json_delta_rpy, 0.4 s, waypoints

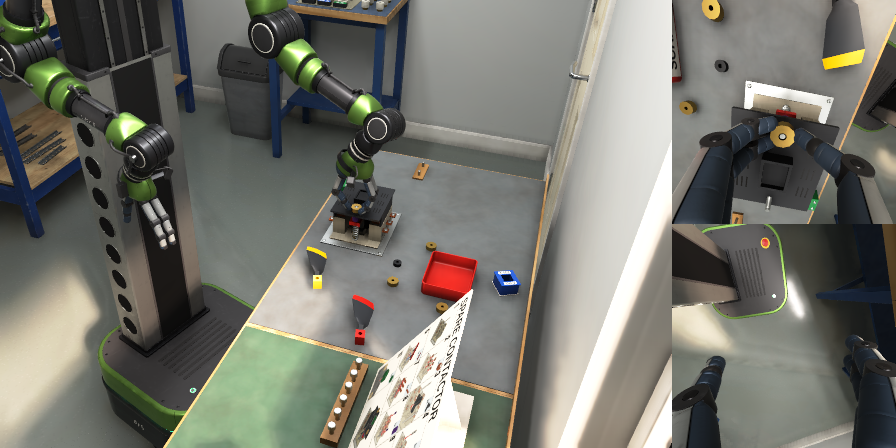R 176 -201 889, 4 -1 -100, 100 -5 4, 126, tips 0 -75 146, 12 74 147, -12 74 147. L 467 200 859, 5 3 -100, -92 -38 -6, 17, tips 0 18 144, 12 -15 146, -12 -16 146. Base. Camera 1186 -874 1732, -48 66 -58, 80 60 2

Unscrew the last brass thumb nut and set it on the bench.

{"right": {"position": {"x": 0.2, "y": -0.4, "z": -0.1}, "rotation": {"roll": 0.0, "pitch": -0.1, "yaw": 0.0}, "index": {"index_x": 0.0, "index_y": -0.1, "index_z": 0.0}, "middle": {"middle_x": 0.0, "middle_y": -0.1, "middle_z": 0.0}}, "left": {"position": {"x": 1.3, "y": -1.5, "z": 0.3}, "rotation": {"roll": -0.5, "pitch": 0.0, "yaw": 63.5}, "grip": 0.02, "thumb": {"thumb_x": 0.0, "thumb_y": -14.9, "thumb_z": -5.9}, "index": {"index_x": 0.0, "index_y": 10.1, "index_z": -3.9}, "middle": {"middle_x": 0.0, "middle_y": 12.6, "middle_z": -4.4}}, "base": {"forward": 0.1, "left": -0.1, "turn_left": 0.0}}
